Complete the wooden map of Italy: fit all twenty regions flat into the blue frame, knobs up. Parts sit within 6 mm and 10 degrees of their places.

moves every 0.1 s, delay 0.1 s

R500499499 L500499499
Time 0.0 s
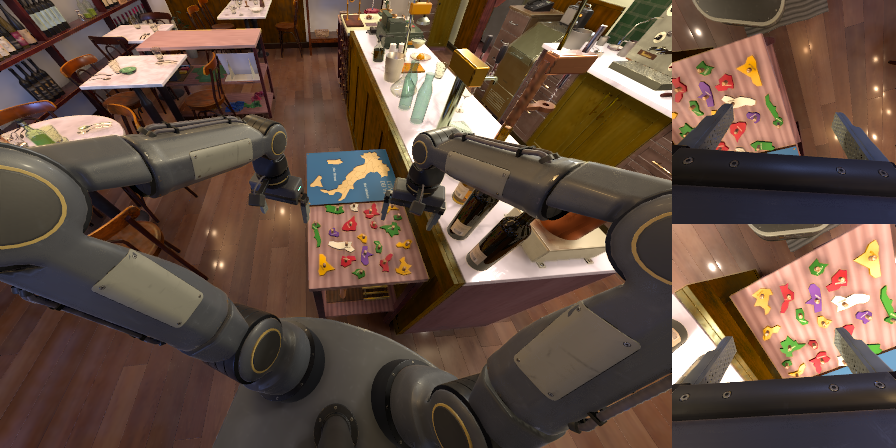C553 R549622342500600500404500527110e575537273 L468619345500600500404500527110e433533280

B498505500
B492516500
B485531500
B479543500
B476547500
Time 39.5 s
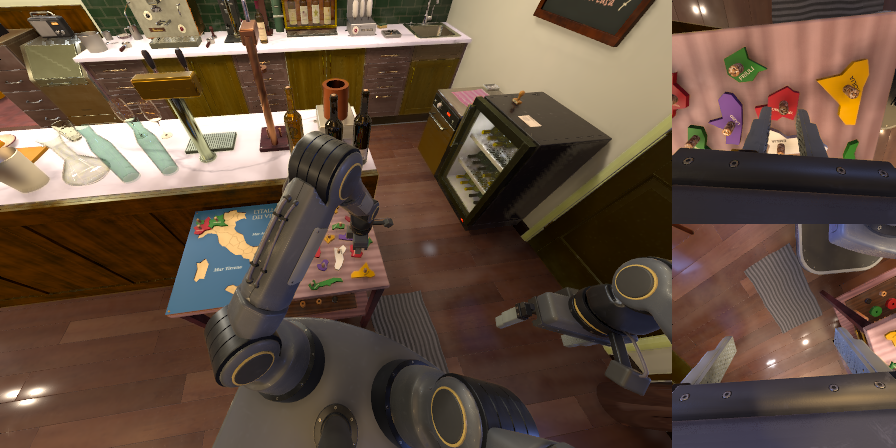C553 R599622274500600500404500528110e576540203 L521681355500600500497500400027e498557319

hold
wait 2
L498500500
hold
L498500500
hold
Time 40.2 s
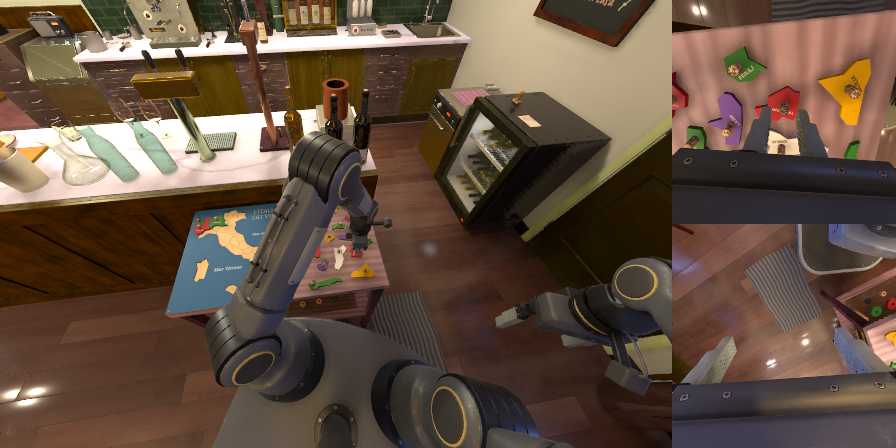C553 R599622274500600500404500528110e576540203 L521682356500600500497500400027e497558320

hold
L499502499
L499505499
L499509499
L499510500
L499509500
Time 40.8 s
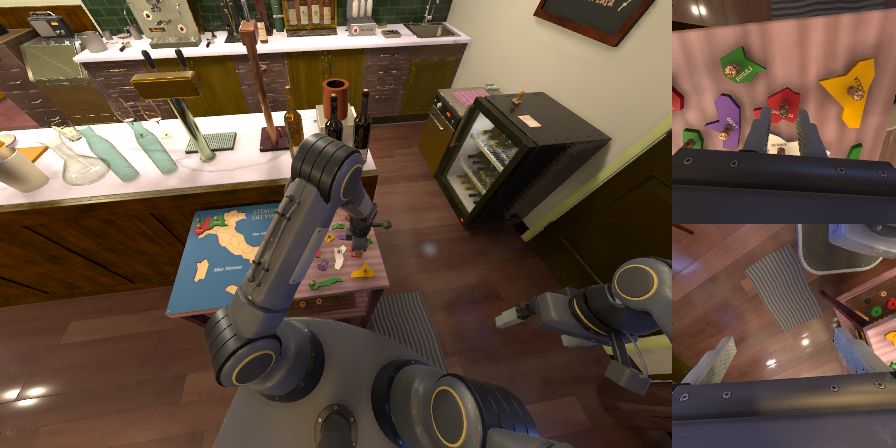C553 R599622274500600500404500528110e576540203 L521685356500600500497500400027e498559321

L499507500500500500500
hold
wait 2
L499499499500500500479
hold
hold
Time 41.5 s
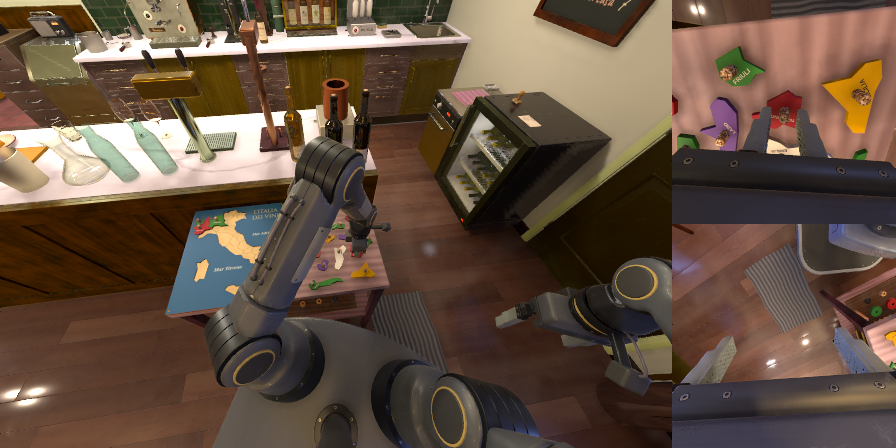C553 R599622274500600500404500528110e576540203 L521687356500600500497500400027e499561322

hold
hold
hold
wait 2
L499494500
L499486500
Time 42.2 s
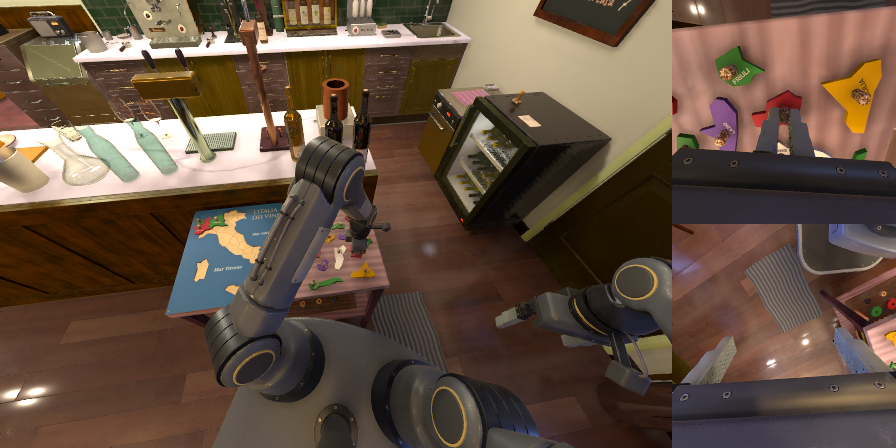C553 R599622274500600500404500528110e576540203 L521687356500600500497500400010e499561322

L496478501500501500500
L491474502500502500500
L478476506500506500500
L465484511500510500500
L450492516500513500500
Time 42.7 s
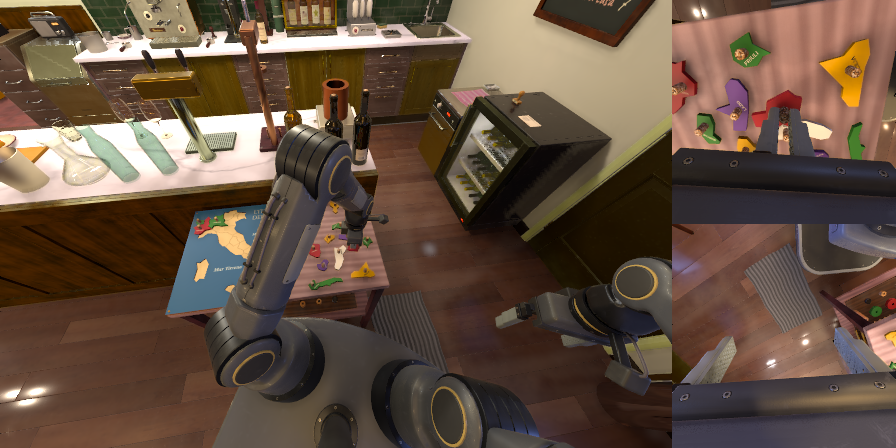C553 R599622274500600500404500528110e576540203 L515676358500600500491500400010e493554319

L442497518500515500500
L437499519500517500500
L436499520500517500500
L435499521500517500500e451502512
L436500521500517501500e452504510
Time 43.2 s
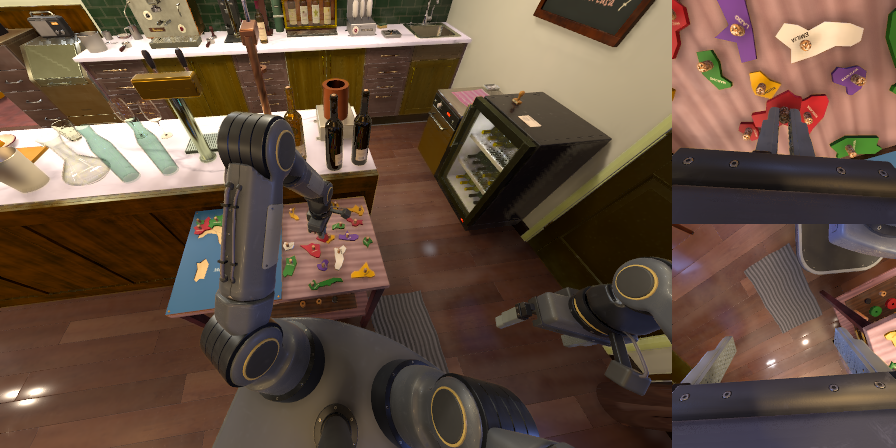C553 R600622274500600500404500528110e576540203 L486675367500600500464500407010e472552325

L436500521500517501500
L437499520500517500500
L436499520501517500500
L436499520501517500500
L438499520500517500500
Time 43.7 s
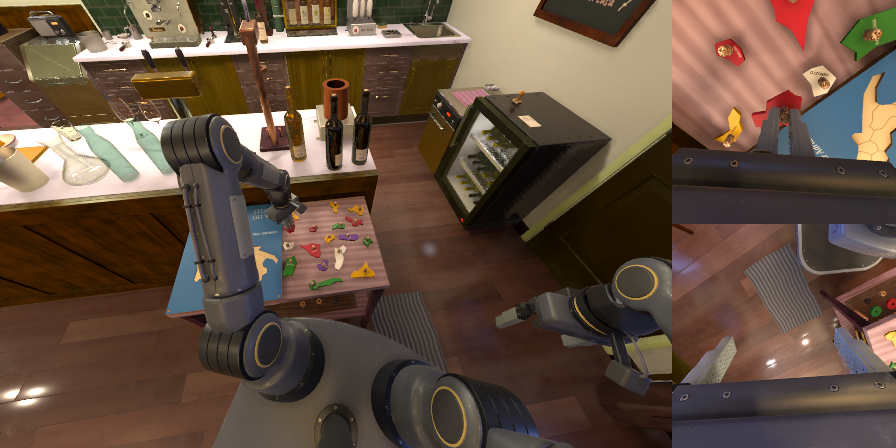C553 R600622274500600500404500528110e577540203 L453675378500600500438500421010e449555329

L436499521500518500500
L438500520500517500500
L437500519501517501500
L438499519501517501500
L438499519500517500500
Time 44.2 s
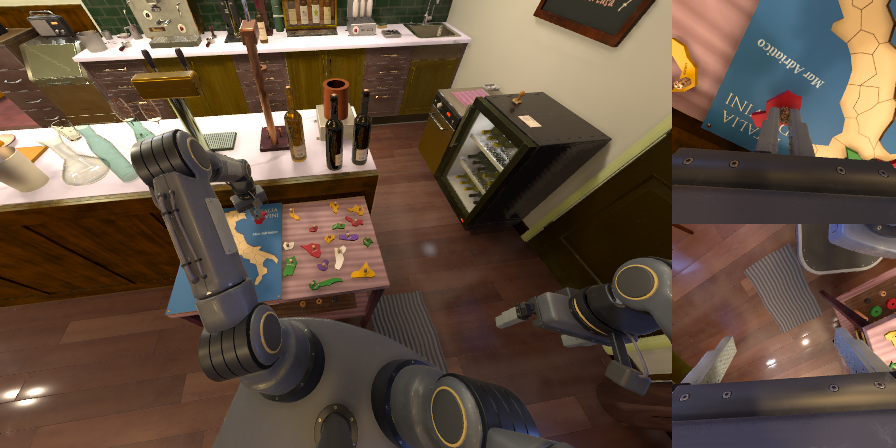C553 R600622274500600500404500528110e577540203 L421675388500600500417500444010e431563330

L438499520500517500500
L439500519500517500500
L446500517501515501500
L457502514501512500500
L473508509501508500500
